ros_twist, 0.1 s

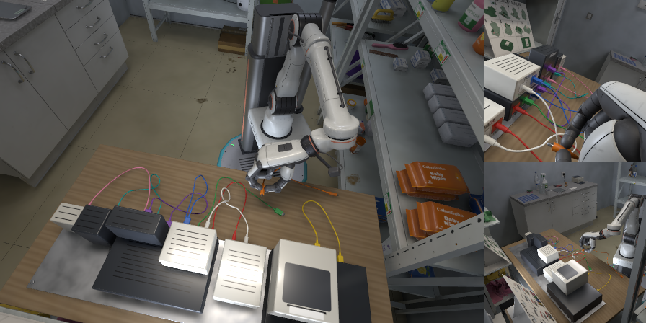R 528 -252 135, 20 -27 -94, -36 -92 19, 0, tips 25 53 155, 26 77 158, 9 65 89, -15 61 79, -32 60 72. Base. Camera 854 -434 810, -54 18 -82, 24 97 5

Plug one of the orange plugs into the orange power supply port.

twist: {linear: {x: 0.105, y: 0.003, z: -0.164}, angular: {x: -0.01, y: 0.04, z: 0.00}}
gripper: {position: 0.000}
thumb: {thumb_x: 0.010, thumb_y: 0.020, thumb_z: -0.010}
index: {index_x: 0.010, index_y: -0.020, index_z: -0.020}
middle: {middle_x: 0.000, middle_y: 0.000, middle_z: 0.000}
ring: {ring_x: 0.000, ring_y: 0.000, ring_z: 0.000}
little: {little_x: 0.000, little_y: 0.000, little_z: 0.000}
cmd_vel: {linear: {x: 0.000, y: 0.000}, angular: {z: 0.00}}
